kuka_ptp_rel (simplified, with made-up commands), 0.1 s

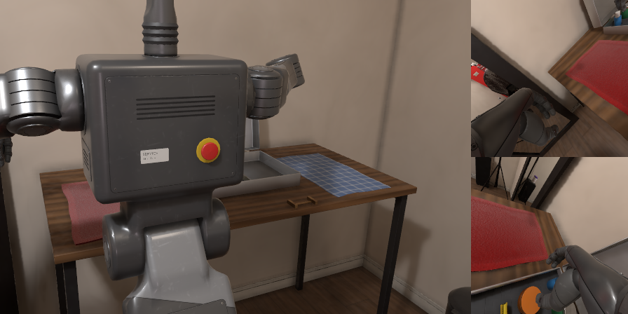R joints 95 46 -114 80 114 -35 -26, 568 -228 134, 0 0 -100, 68 73 1, 60, tips 15 9 124, 24 84 125, 7 84 125, -10 40 66, -22 39 59. L joints 58 74 -59 121 62 -63 37, 437 300 192, 0 0 -100, -98 21 0, 18, tips 15 -30 124, 23 -63 125, 6 -64 125, -10 -40 66, -21 -39 60. Torso joints 356. Base. Camera -786 239 560, 85 -44 -30, -45 -89 4

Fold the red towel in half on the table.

R: PTP_REL {A1 0.34, A2 -1.45, A3 -0.86, A4 -0.82, A5 -1.15, A6 0.96, A7 3.32}
R: GRIP(54.8)
R: SET_thumb({thumb_x 0.0, thumb_y 1.0, thumb_z 0.0})
R: SET_index({index_x 0.0, index_y -2.0, index_z 0.0})
R: SET_middle({middle_x 0.0, middle_y -1.9, middle_z 0.0})
L: PTP_REL {A1 0.54, A2 -2.03, A3 -0.01, A4 -1.38, A5 -0.35, A6 -0.96, A7 -0.30}
L: GRIP(19.3)
